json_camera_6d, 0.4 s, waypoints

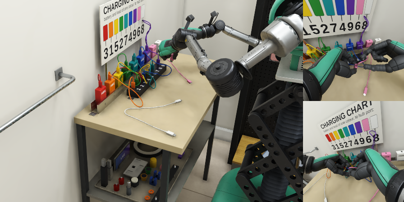R 113 -245 1596, -53 76 -38, -85 -44 29, 8, tips 15 31 124, 15 63 126, 7 44 74, -10 40 66, -21 39 60. L 90 -201 1588, 24 42 88, 92 20 -35, 3, tips 9 -34 124, 17 -59 126, 6 -44 64, -10 -43 56, -22 -42 51. Base. Camera 744, 4 -87 -50
{"right": {"position": [0.113, -0.245, 1.596], "rotation": [-0.054, -0.481, -0.875, -0.849, -0.439, 0.294], "gripper": 0.008, "thumb": [0.015, 0.031, 0.124], "index": [0.015, 0.063, 0.126], "middle": [0.007, 0.044, 0.074], "ring": [-0.010, 0.040, 0.066], "little": [-0.021, 0.039, 0.060]}, "left": {"position": [0.090, -0.201, 1.588], "rotation": [0.320, -0.886, 0.336, 0.916, 0.199, -0.348], "gripper": 0.003, "thumb": [0.009, -0.034, 0.124], "index": [0.017, -0.059, 0.126], "middle": [0.006, -0.044, 0.064], "ring": [-0.010, -0.043, 0.056], "little": [-0.022, -0.042, 0.051]}, "base": [0.000, 0.000, 0.000]}

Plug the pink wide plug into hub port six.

{"right": {"position": [0.115, -0.247, 1.597], "rotation": [-0.057, -0.400, -0.915, -0.831, -0.489, 0.266], "gripper": 0.008, "thumb": [0.015, 0.030, 0.124], "index": [0.015, 0.063, 0.126], "middle": [0.007, 0.044, 0.074], "ring": [-0.010, 0.040, 0.066], "little": [-0.022, 0.039, 0.059]}, "left": {"position": [0.090, -0.201, 1.588], "rotation": [0.319, -0.886, 0.338, 0.917, 0.198, -0.345], "gripper": 0.000, "thumb": [0.012, -0.045, 0.121], "index": [0.018, -0.048, 0.123], "middle": [0.006, -0.044, 0.064], "ring": [-0.010, -0.044, 0.056], "little": [-0.021, -0.041, 0.051]}, "base": [0.000, 0.000, 0.000]}
